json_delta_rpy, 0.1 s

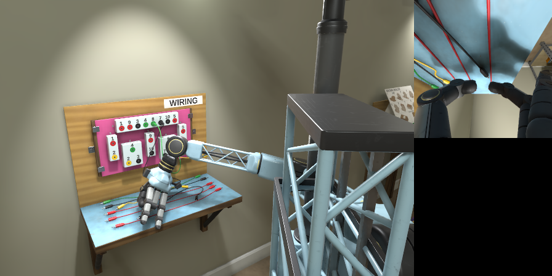R -634 442 776, -47 -30 -83, 55 -84 -1, 22, tips 0 -24 157, 30 119 162, 0 21 159, -30 123 158. Base. Camera -245 -458 1342, -14 95 -29, 99 14 -1

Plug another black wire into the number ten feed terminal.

{"arm": {"position": {"x": -0.5, "y": -1.0, "z": -6.0}, "grip": 0.16}}
